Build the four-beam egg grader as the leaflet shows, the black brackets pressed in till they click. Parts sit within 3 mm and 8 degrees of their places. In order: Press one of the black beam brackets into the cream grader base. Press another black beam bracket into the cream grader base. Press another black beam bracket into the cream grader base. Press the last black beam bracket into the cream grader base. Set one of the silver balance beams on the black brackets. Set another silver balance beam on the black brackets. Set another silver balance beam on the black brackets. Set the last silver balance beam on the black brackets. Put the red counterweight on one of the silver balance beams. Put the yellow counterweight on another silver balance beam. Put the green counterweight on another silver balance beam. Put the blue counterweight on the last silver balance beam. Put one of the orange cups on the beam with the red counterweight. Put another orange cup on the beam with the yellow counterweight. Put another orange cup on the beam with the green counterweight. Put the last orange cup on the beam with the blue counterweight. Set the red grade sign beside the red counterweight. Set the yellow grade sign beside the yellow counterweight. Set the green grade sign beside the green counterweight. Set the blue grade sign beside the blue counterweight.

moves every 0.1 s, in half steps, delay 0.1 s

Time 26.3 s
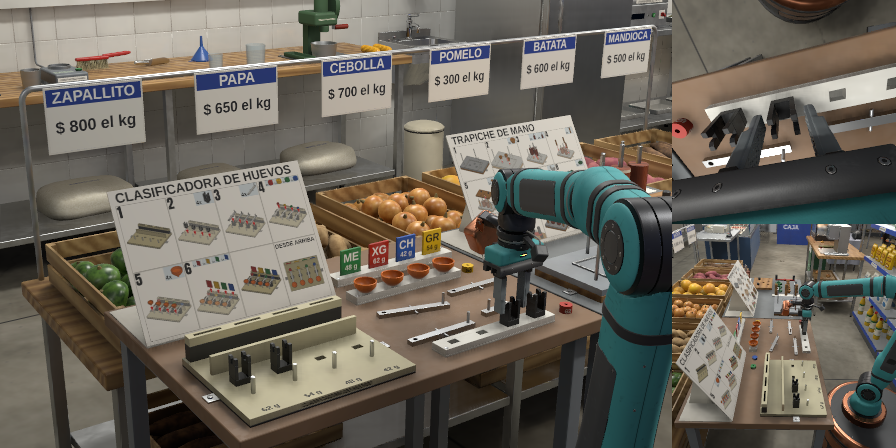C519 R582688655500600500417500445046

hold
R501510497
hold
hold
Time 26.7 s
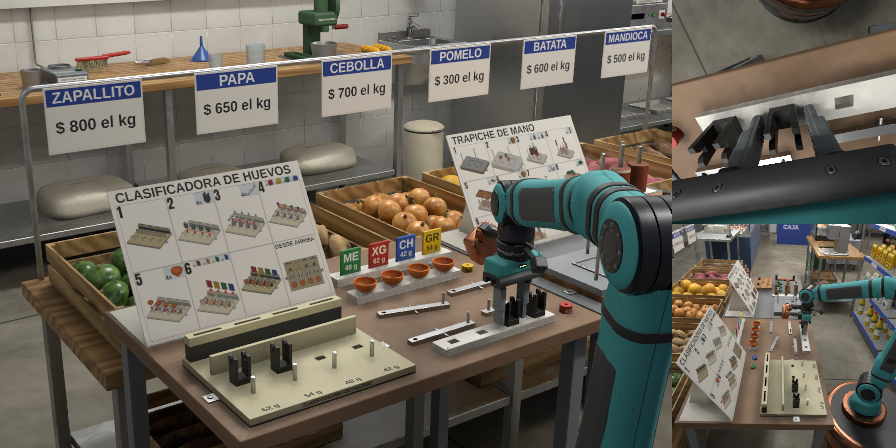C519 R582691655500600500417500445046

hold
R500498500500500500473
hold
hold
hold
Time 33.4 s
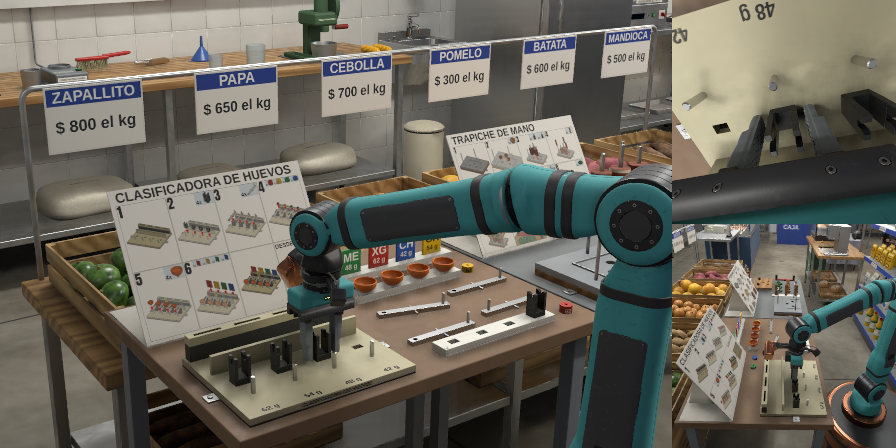C519 R492691619500600500417500445046

hold
R502474499
R503444498
R510406501
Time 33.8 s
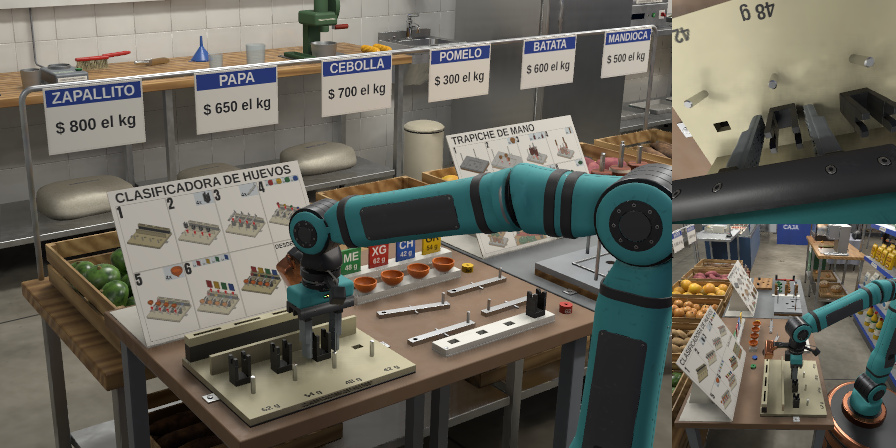C519 R492687619500600500417500445046

R520384506
R547386520
R579406534
R605440546
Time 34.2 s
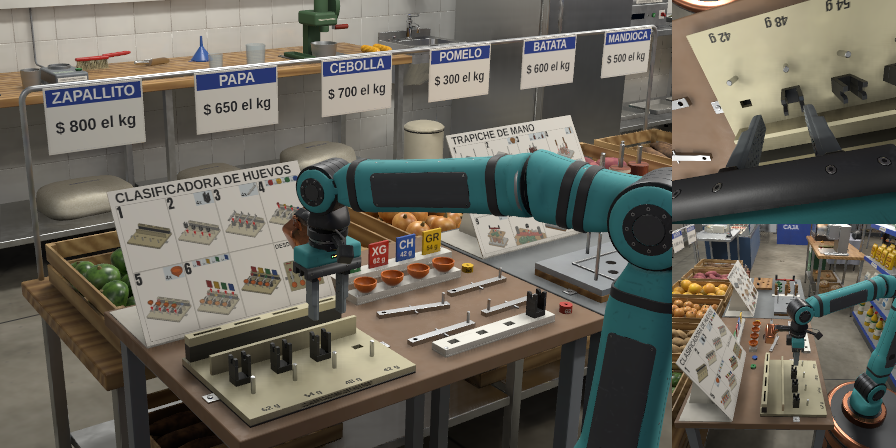C519 R498669622500600500417500445046

R620466551
R627490554
R629504555
R629514555
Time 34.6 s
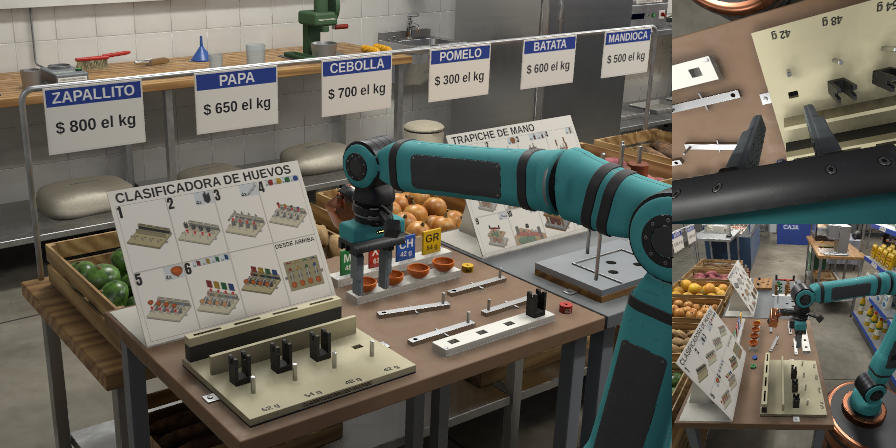C519 R520665631499600500417499445046

R629518555
R629518555
R629518555
R629518555
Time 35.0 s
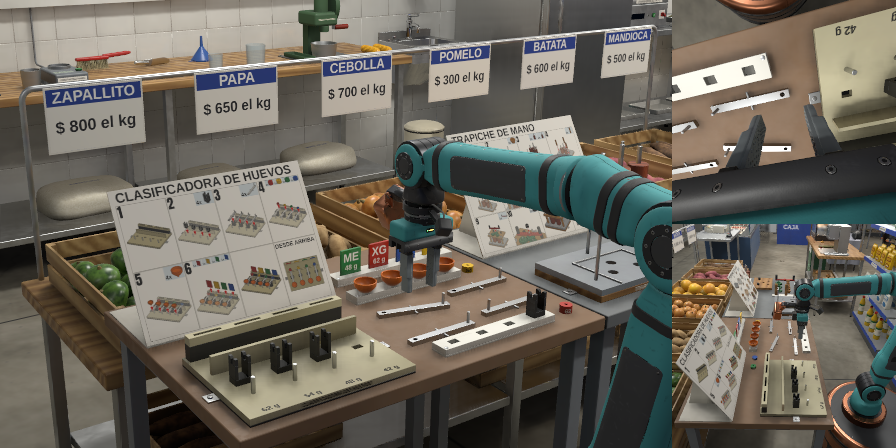C519 R542668641499600500417499445046

R629520555
R630520556
R629518557
R629518557
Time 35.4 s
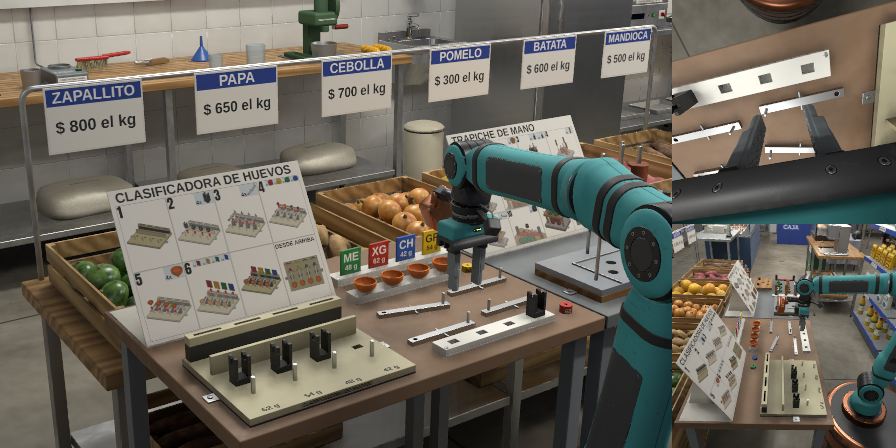C519 R564672651499600500417499445046

R628518556
R628520553
R625520551
R604520544
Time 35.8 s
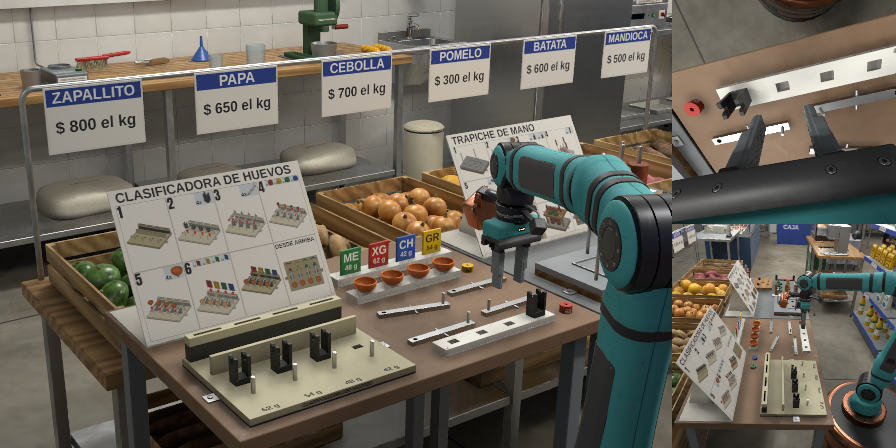C519 R586675661499600500417499445046

R579518534
R546512519
R521506508
hold
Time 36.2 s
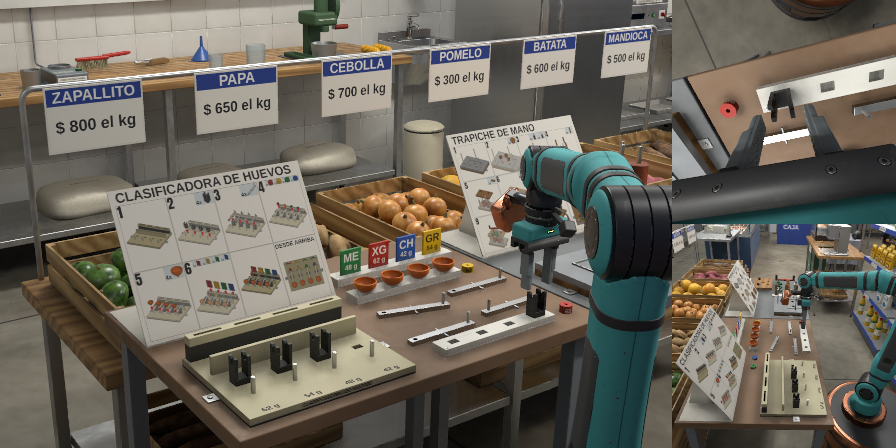C519 R596677665499600500417499445046

hold
hold
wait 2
R498500497
hold
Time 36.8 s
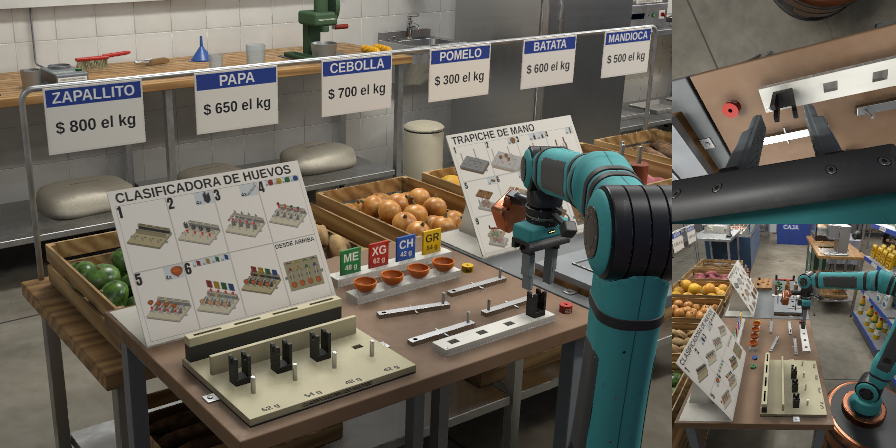C519 R596678665500600500417500445046

hold
hold
R501514497
R502534496
R502552496
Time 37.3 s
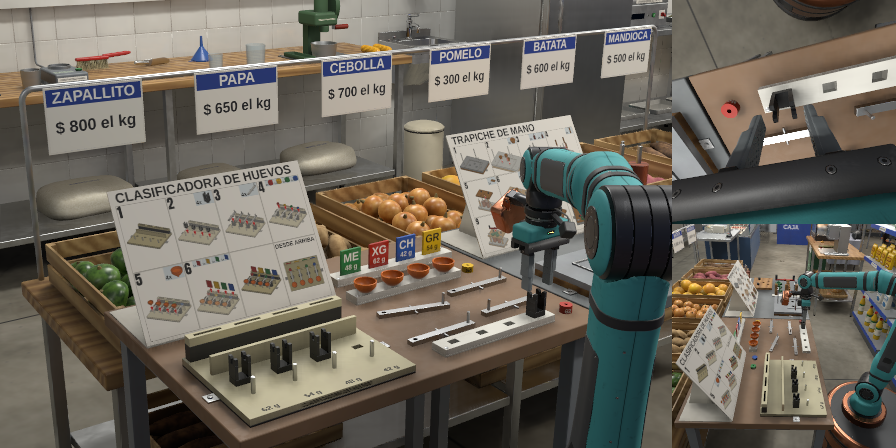C519 R596679665500600500417500445046

R501556497
R501550497
R501540497
R501522497
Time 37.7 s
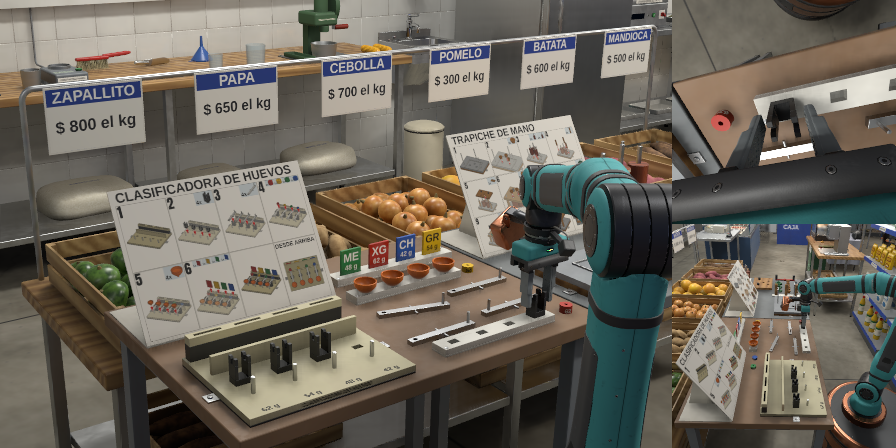C519 R596689665500600500417500445046

hold
hold
hold
R500498500500500500473
hold
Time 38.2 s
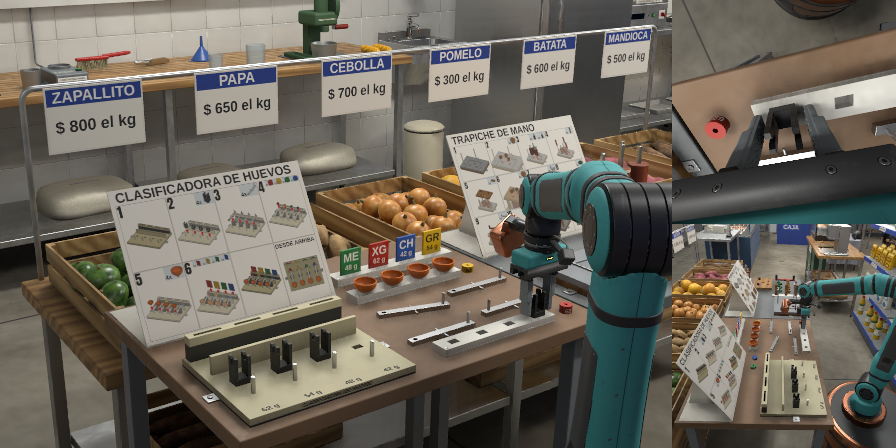C519 R596691665500600500417500445045

hold
hold
R501490497
R501472497
R483452492
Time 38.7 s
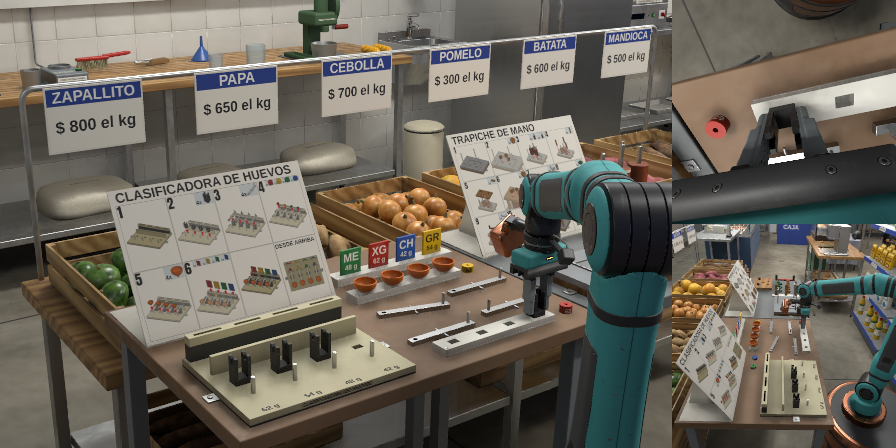C519 R596690665500600500417500445030

R455436480
R421438466
R396454456
R381474451
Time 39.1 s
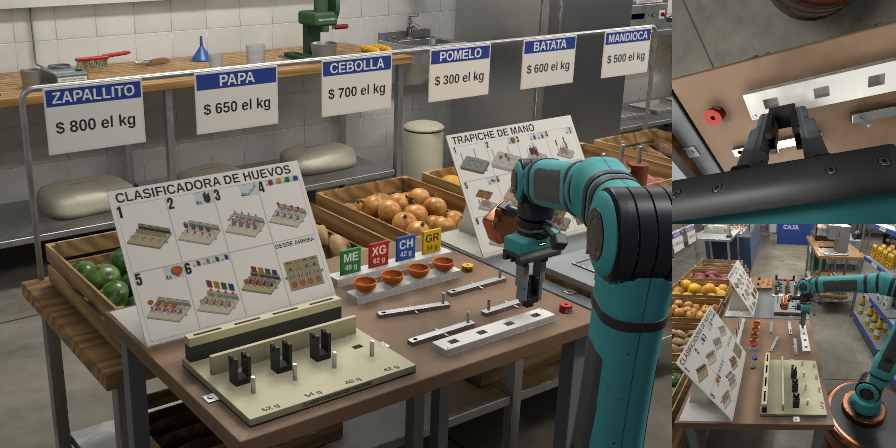C519 R588680662500600500417500445030

R375490449
R373498449
R373502449
R372504447
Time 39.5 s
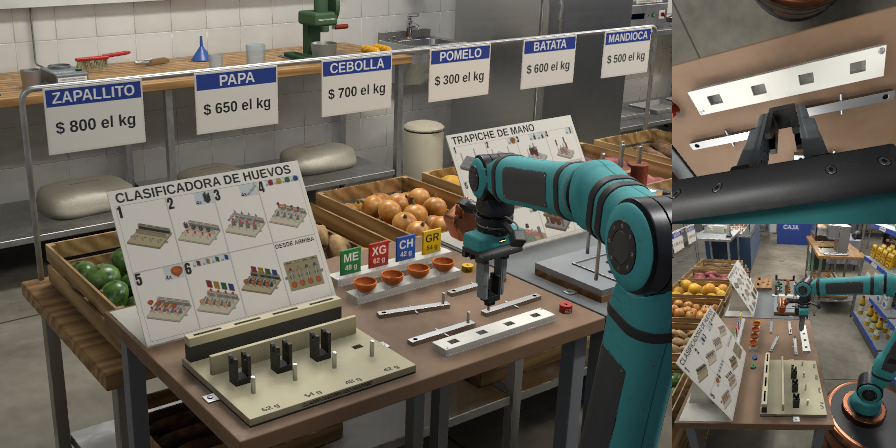C519 R566679653501600500417501445030

R373504446
R373504446
R374504448
R373504449
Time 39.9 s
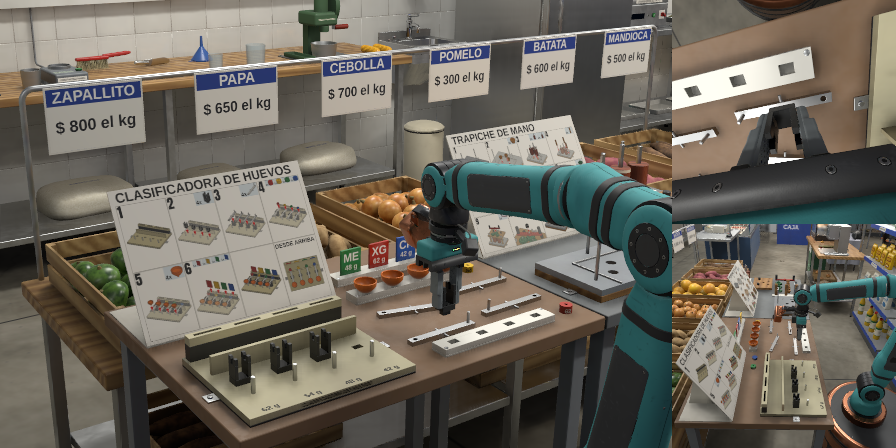C519 R544679644501600501417501445030

R373506449
R374510448
R378516450
R396522456
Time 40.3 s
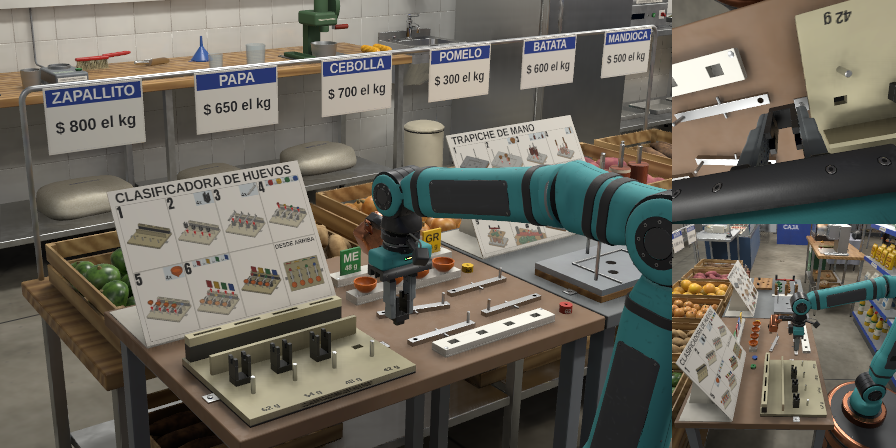C519 R522681635501600501417501444030

R422528468
R454524481
R480514491
R495504496498500501500
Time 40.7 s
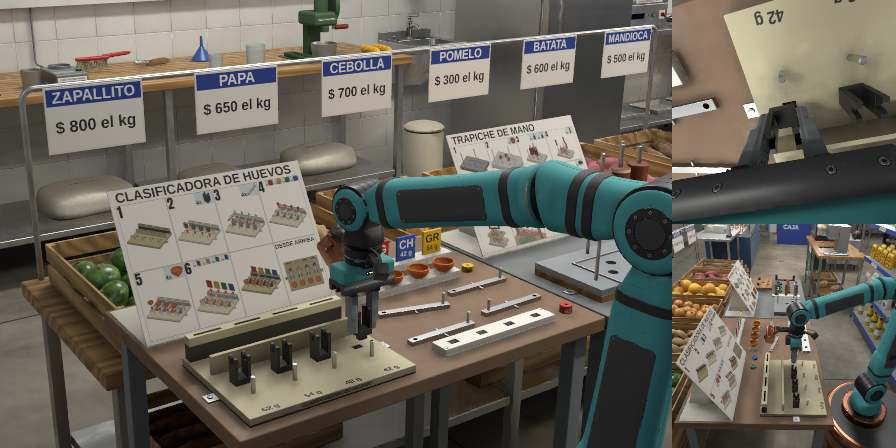C519 R509685630500600500417501445030

hold
hold
hold
hold
hold
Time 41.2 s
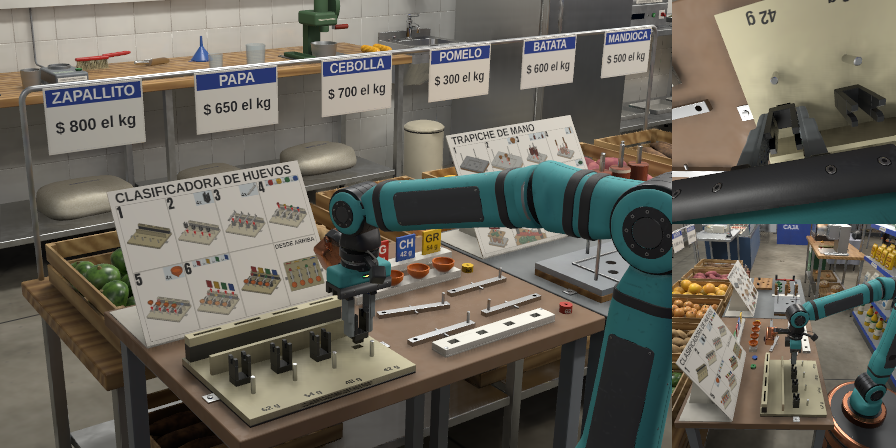C519 R509686630500600500417500444030

R503498501
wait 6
R501506497
R499514498
R499520498
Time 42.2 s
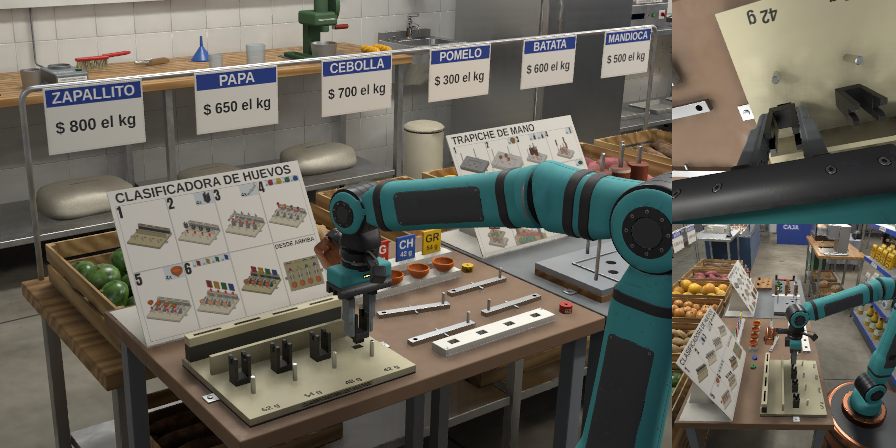C519 R509686630500600500417500444030

R500520500
R502518499
R502518499
R501518497
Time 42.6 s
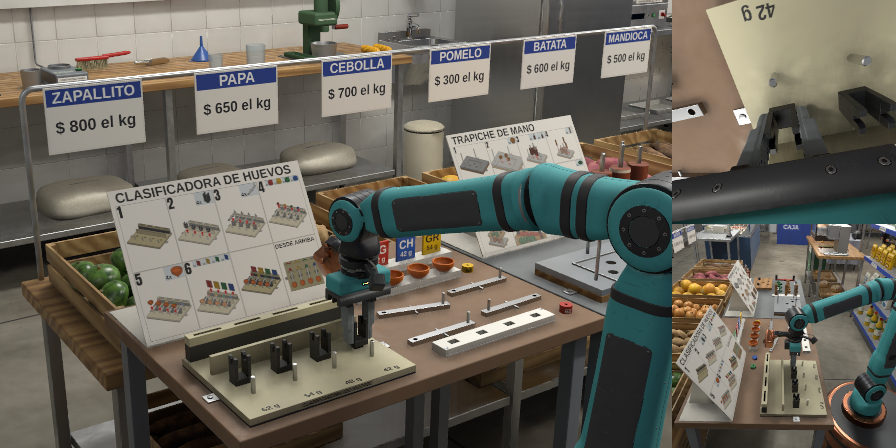C519 R508690630500600500417500445030

R501518497
R501520497
R503516498
R503506498
R503496498
R502492496
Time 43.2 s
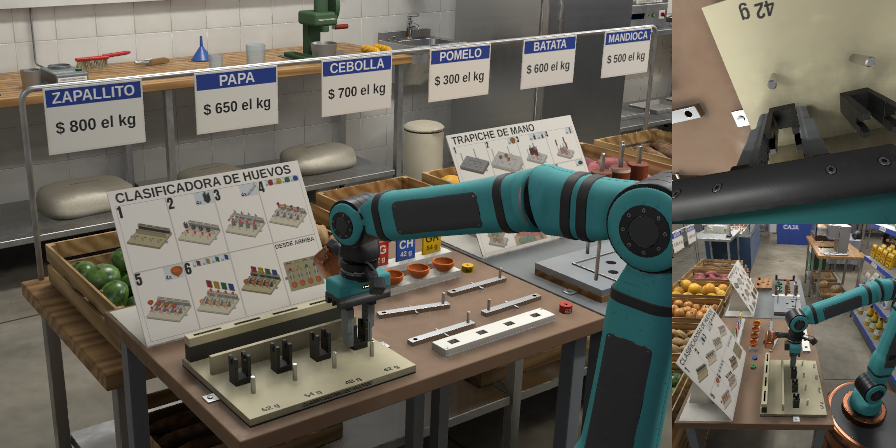C519 R508691630500600500417500444030

hold
hold
R502498499500500500500
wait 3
R502498499500500500512
hold
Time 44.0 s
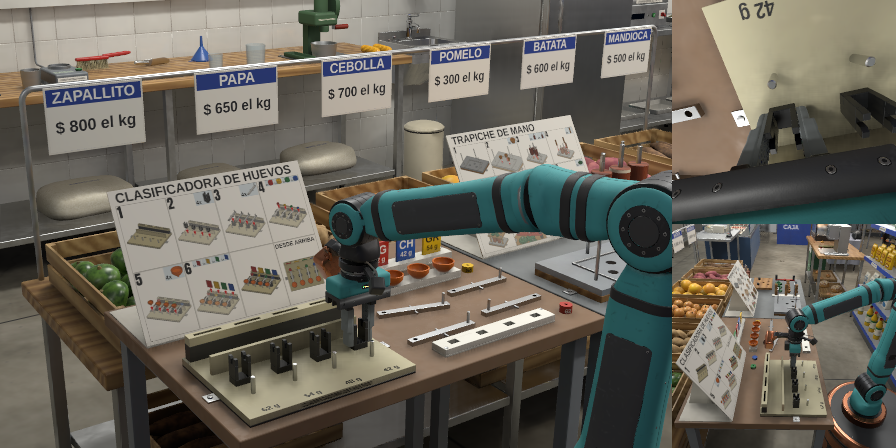C519 R508691630500600500417500444041

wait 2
R501494497
R501472497
R503444498
R509408504498498501500
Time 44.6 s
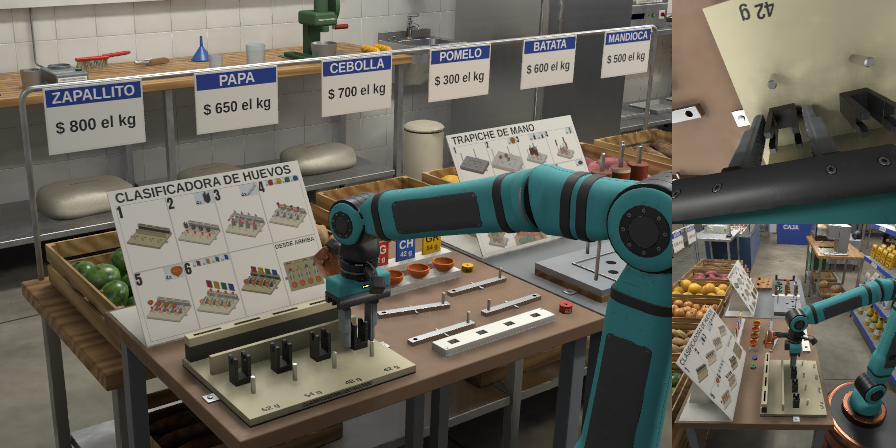C519 R508689630500600500417500444042

R521390511498494501500
R548404529500478500500
R580440550500460500500
R603482566502442499500
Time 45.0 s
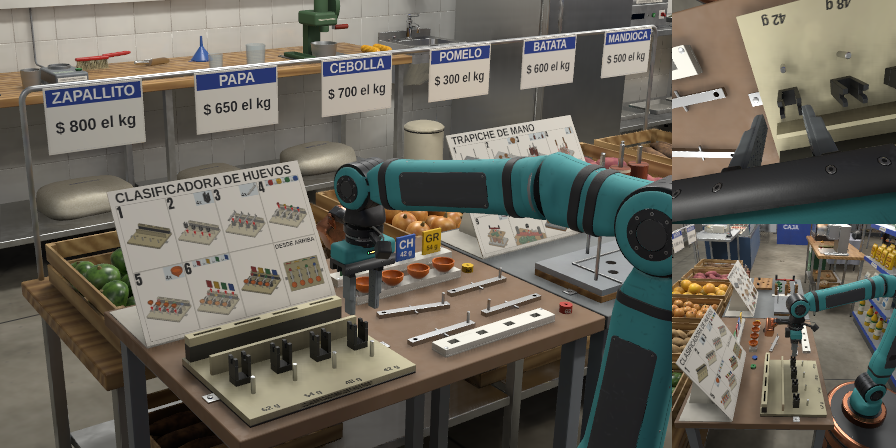C519 R513672633499600500421499439042

R613510574500430500500
R616522575502424499500
R616528575502420499500
R616528575502420499500
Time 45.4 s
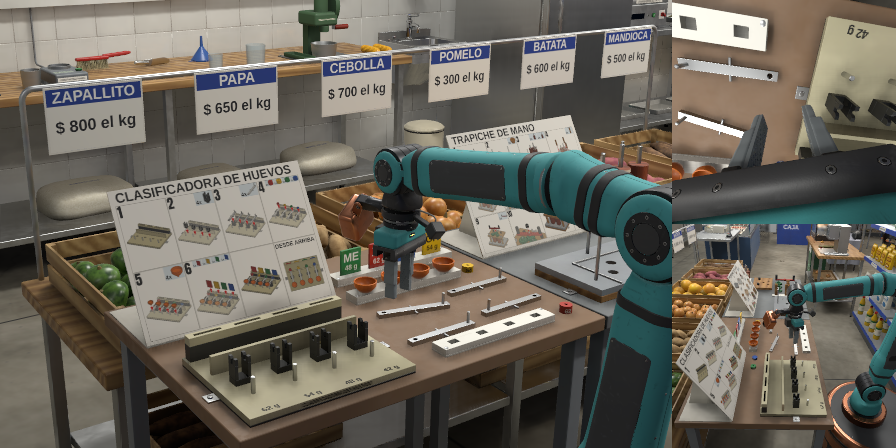C519 R532673646499600499453499412042

R616528575502420499500
R616528575502422499500
R616528575503422498500
R616528575502420496500
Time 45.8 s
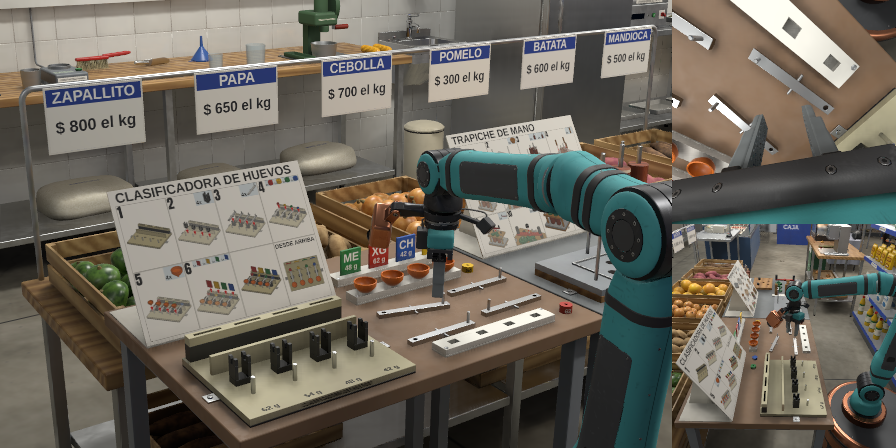C519 R552678659499600499499499400042

R616530575502420496500
R615530573501428497500
R611530571502438499500
R593526560501458497500
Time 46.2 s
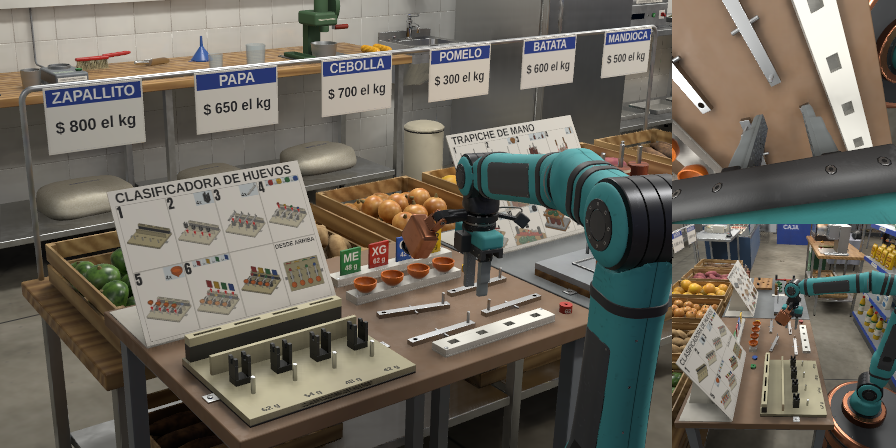C519 R572683672499600500544500410042

R569524544501476497500
R539516525
R518508510
hold
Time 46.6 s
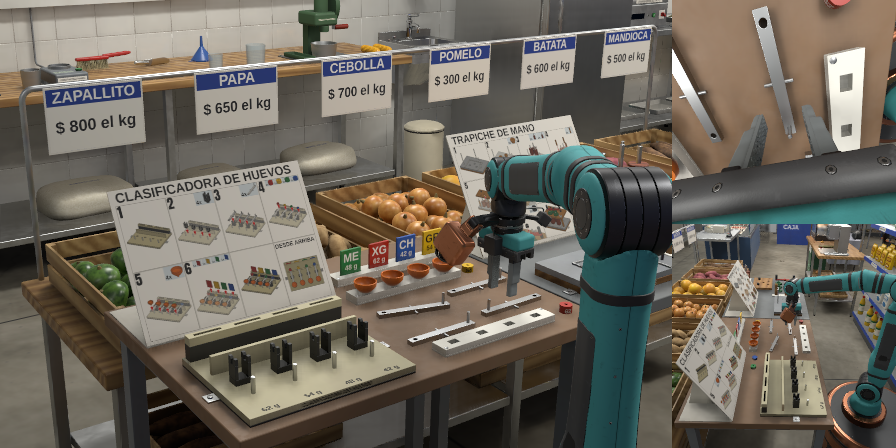C519 R583687680499600500557500418042

hold
hold
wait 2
R498498497
hold
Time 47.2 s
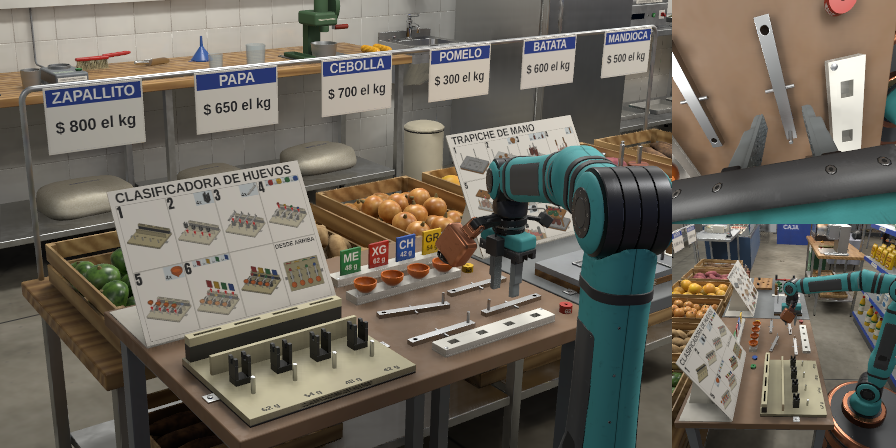C519 R583687680500600500557500418042

hold
hold
R501520497500500500492
R501540497
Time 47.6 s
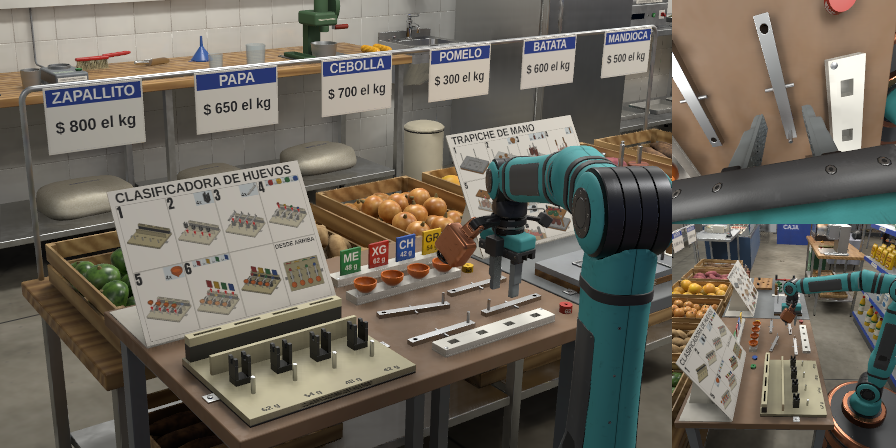C519 R583688680500600500557500418033

R501554497
R500546500
R499528498
hold
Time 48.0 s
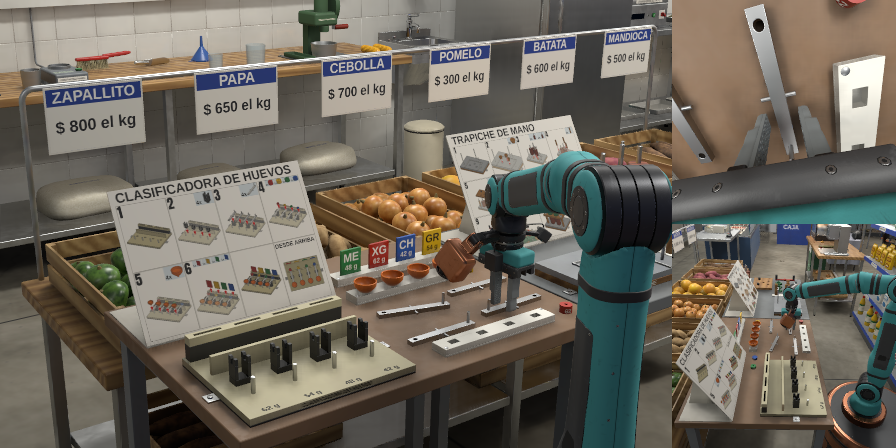C519 R583696680500600500557500418034

hold
hold
R501498497500500500466
hold
hold
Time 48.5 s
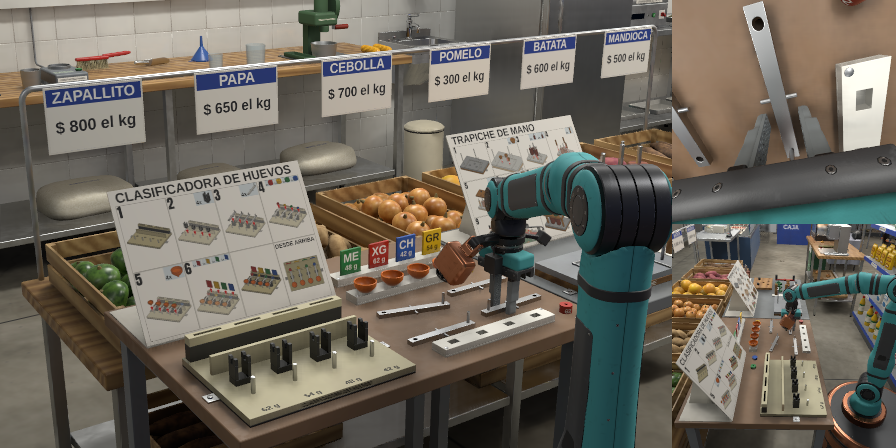C519 R583697680500600500557500418016

hold
R499492498
R498472497
R491444494
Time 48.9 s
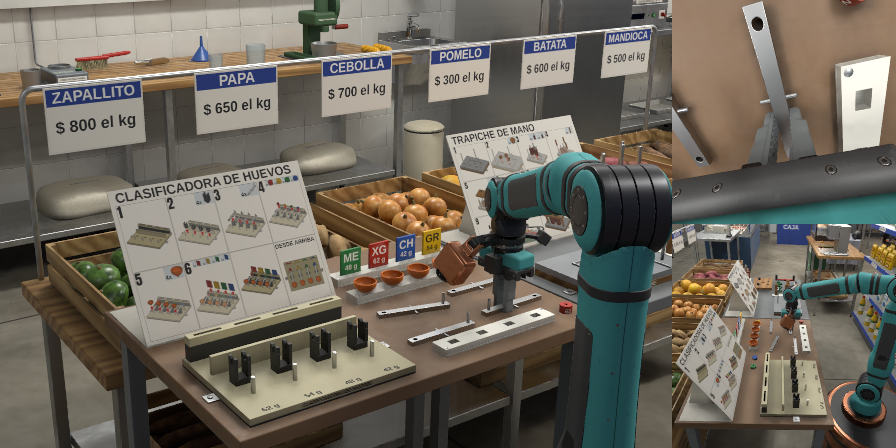C519 R583696680500600499557500418015

R475418482501504502500
R453404470501508502500
R427414453500516500500
R407430444500524500500
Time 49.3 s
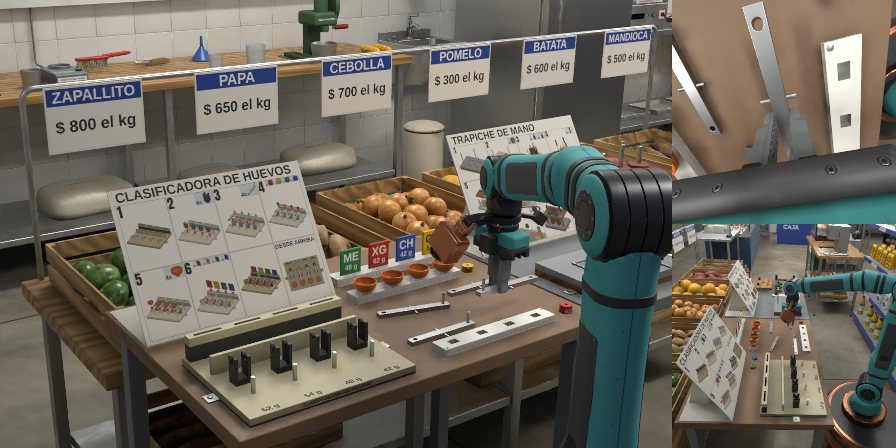C519 R576681676500600500553500415015

R395456435500534500500
R388472432498542501500
R386484429499546503500
R385492430499546503500
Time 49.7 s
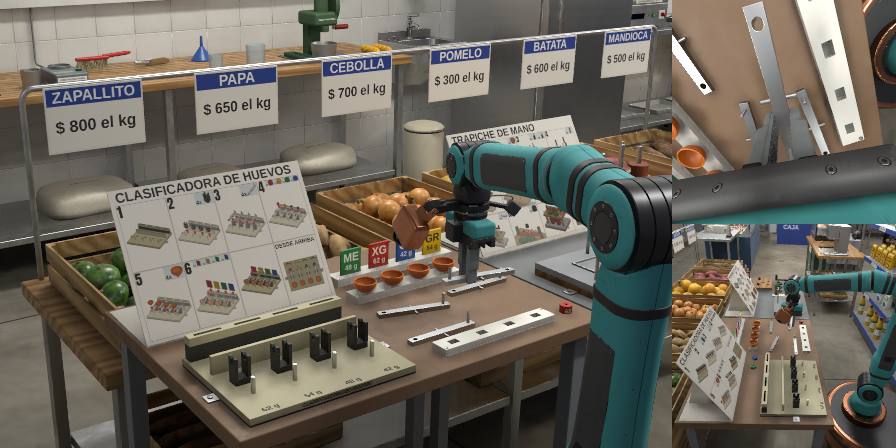C519 R557675664501600500532500405015

R385496427499546503500
R385496427499546503500
R384496428498546501500
R385496430499546503500
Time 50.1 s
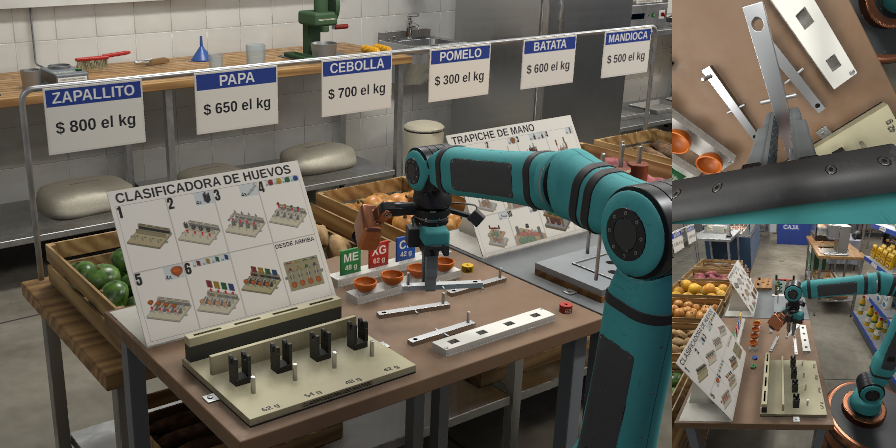C519 R537674652500600500504500400015

R385498430499546503500
R385498430499546503500
R384498428498546501500
R384498428498546501500
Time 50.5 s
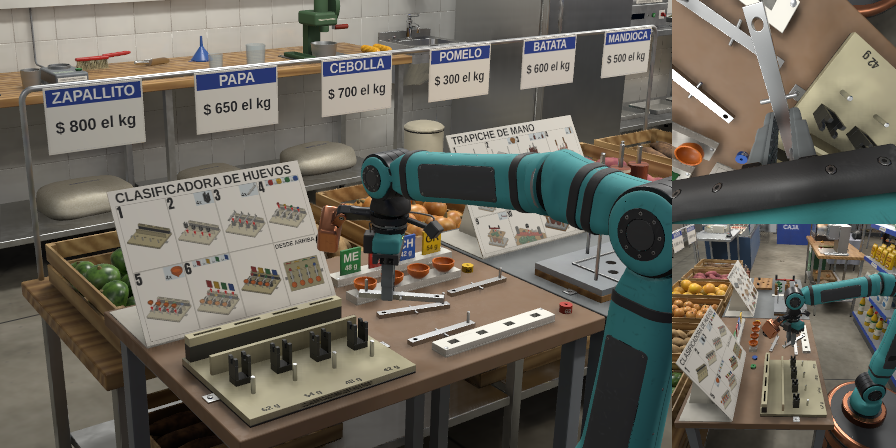C519 R517674640500600500477500403015

R386498429498548501500
R386496429499548503500
R385496430499548503500
R384496428499546503500
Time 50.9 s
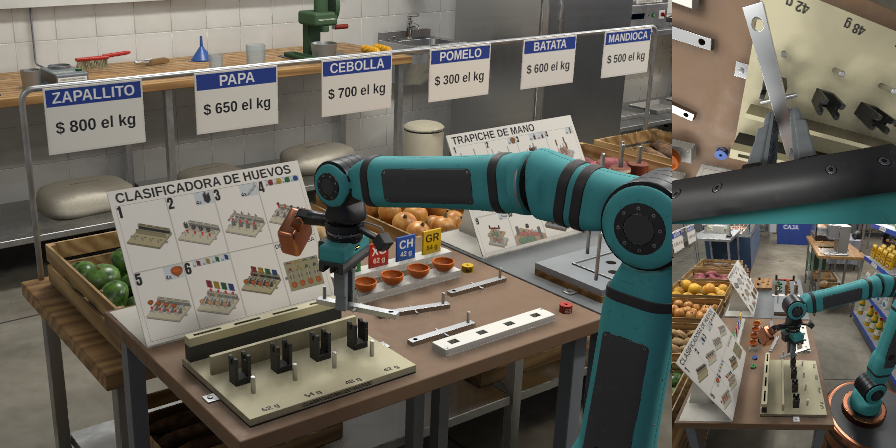C519 R497674628500600500450500414015

R385496430498546501500
R386496429498546501500
R385500430498544501500
R385502430498540501500
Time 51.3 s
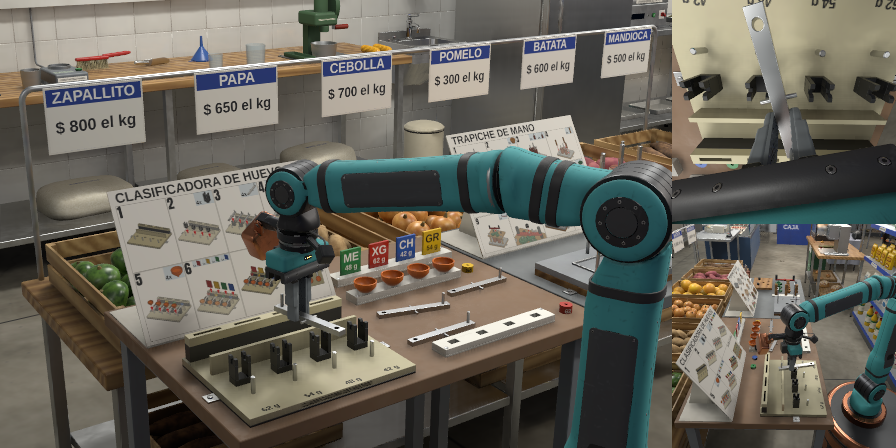C519 R477673616500600500428500431015

R387506430498532501500
R395512435498524501500
R419520448499514503500
R446524465499508503500
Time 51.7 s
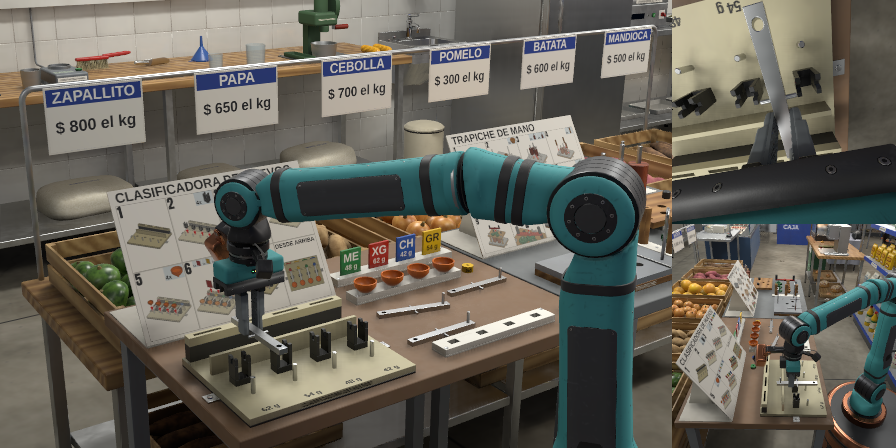C519 R459675604500600500418500443015

R473518483
R489508493
R499500498500500500500
hold
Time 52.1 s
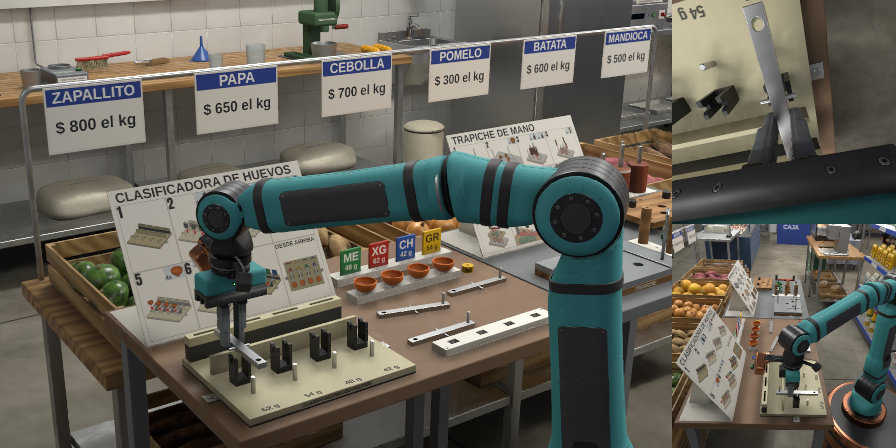C519 R455678602499600500417499444015

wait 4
R504496500
hold
hold
hold
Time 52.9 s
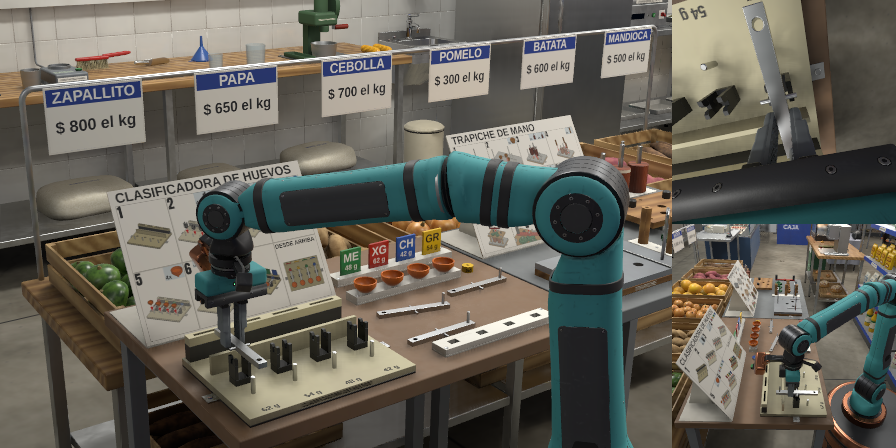C519 R455678602499600500417499444015

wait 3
R502500499
R502504499
R502508499
R502510499
R502510499
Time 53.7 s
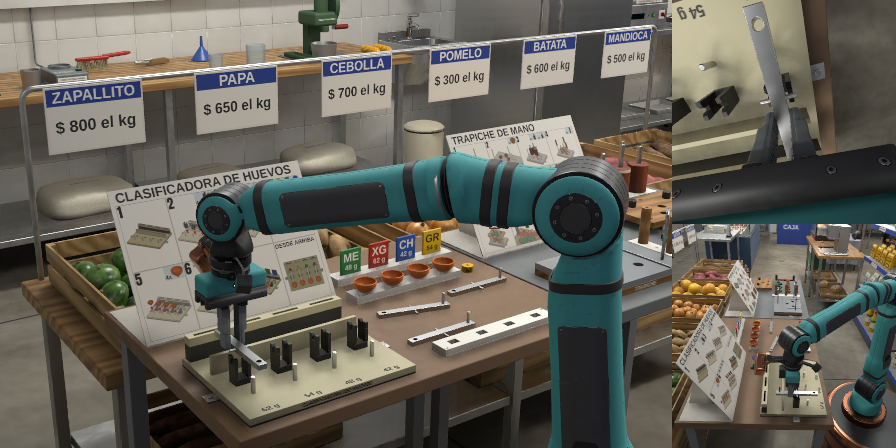C519 R455679602499600500417499444015

R502510499
R503510498
R503510498
R503510498
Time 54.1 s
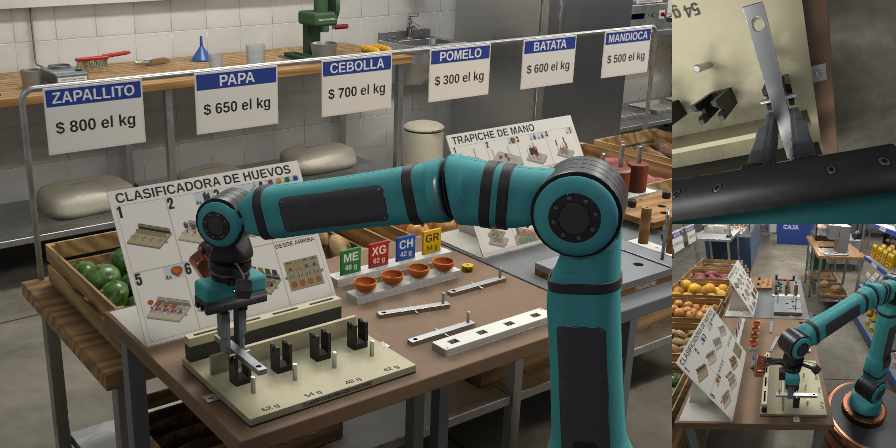C519 R455681602499600500417499444015

R503510501
R503508501
hold
R502500499
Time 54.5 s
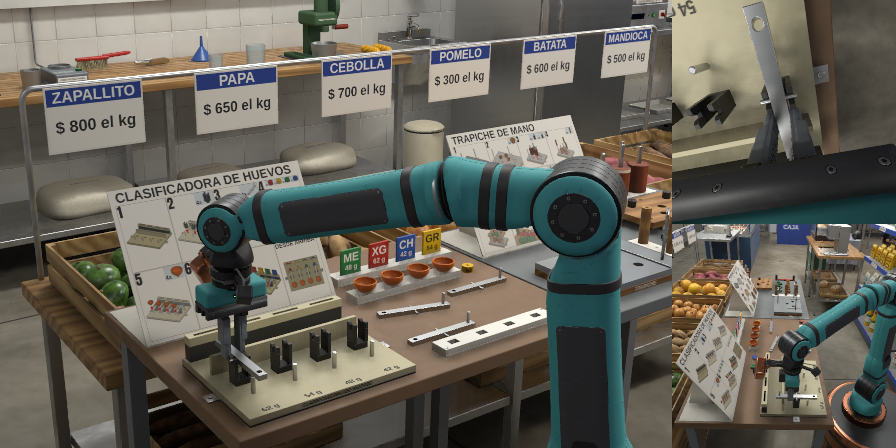C519 R455684602499600500417499444015

hold
hold
hold
R502496499500500500519
hold
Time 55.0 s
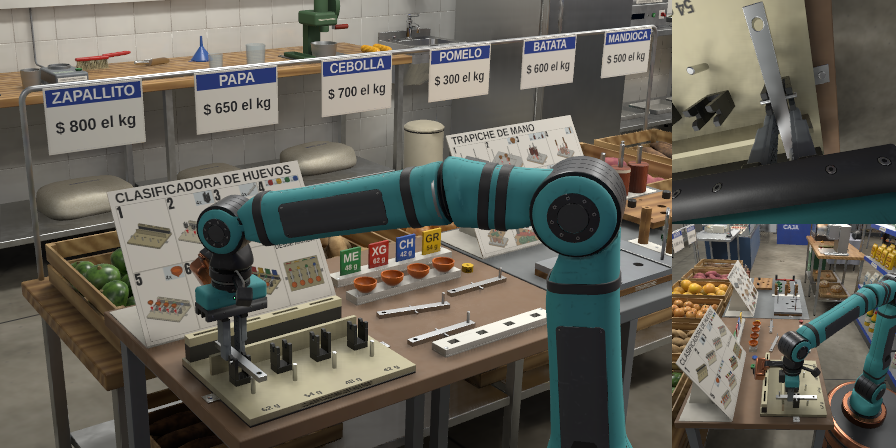C519 R455684602499600500417499444025

hold
hold
R504492500
R505472501
R515454505500502500500
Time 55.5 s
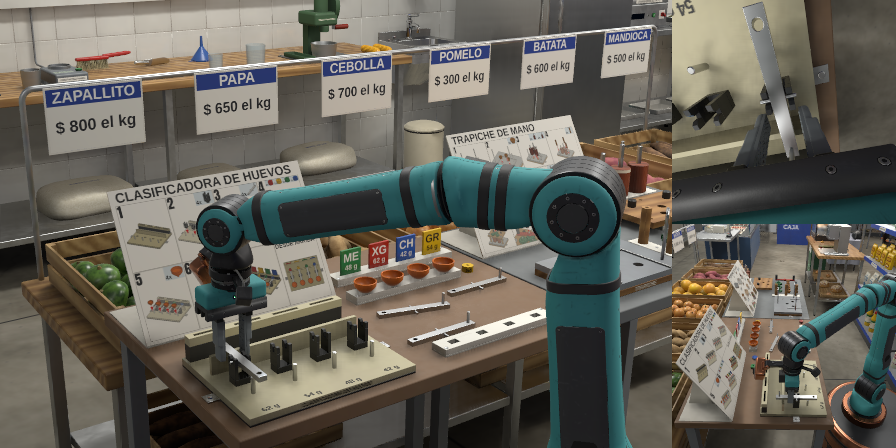C519 R455683603500600500417500444034

R547450523500508500500
R582462539500516500500
R609478553500532500500
R617490558500544500500
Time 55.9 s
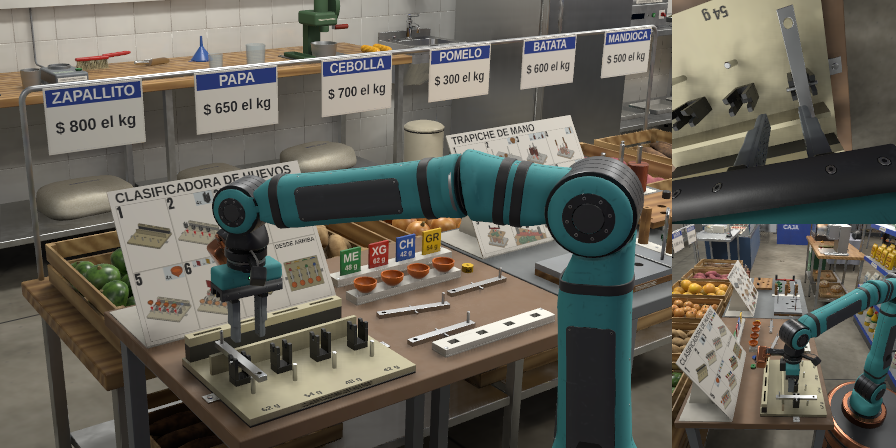C519 R466676608499600499412499452034

R616496560500554500500
R616498560502556499500
R615500559502558499500
R617500558502558499500
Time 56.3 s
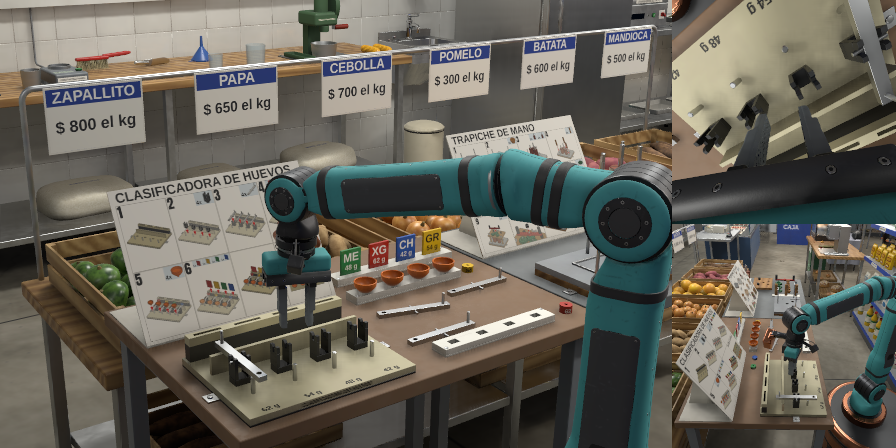C519 R486676619499600500401499483034

R618500559502560499500
R618500559501560497500
R616502560501560497500
R616502560501558497500
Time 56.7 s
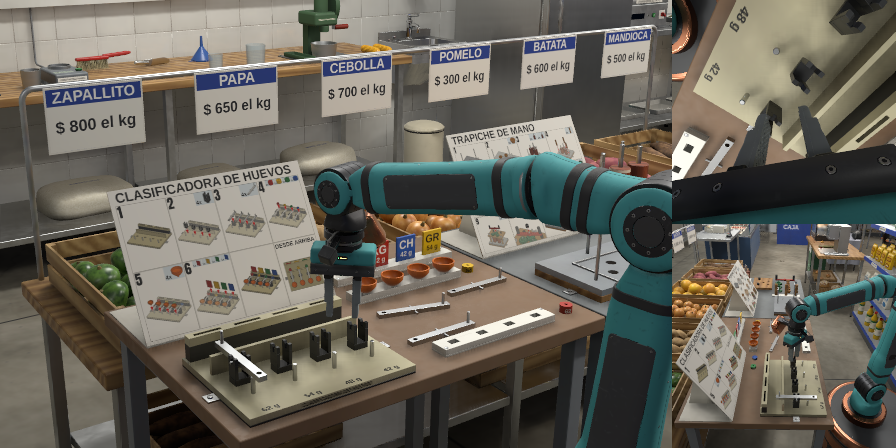C519 R506676629499600499402499520034

R616502560502558499500
R616500560502558499500
R618502559501560497500
R616504560501560497500
